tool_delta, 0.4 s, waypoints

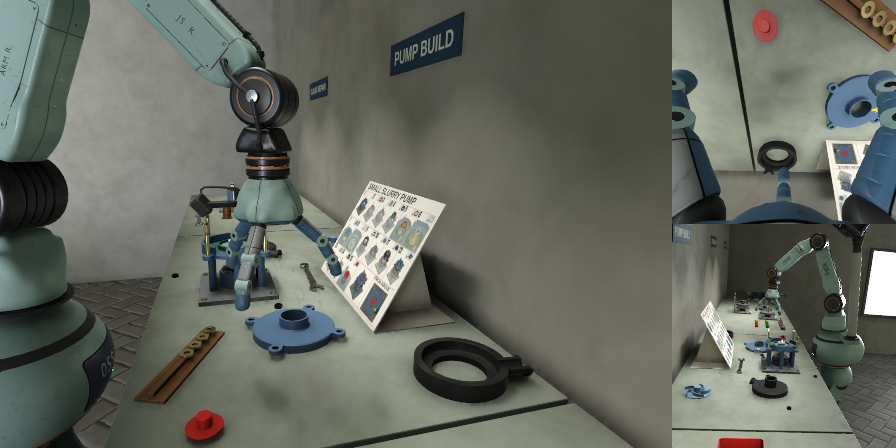R -91 211 573, 0 100 1, 20 -1 98, 142, tips 0 -98 136, 84 49 137, -84 48 137. Base. Camera 1258, 0 22 98, 100 -1 0

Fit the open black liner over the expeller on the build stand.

R377561545500499482500t500502502i499500500m500500500 B500500500
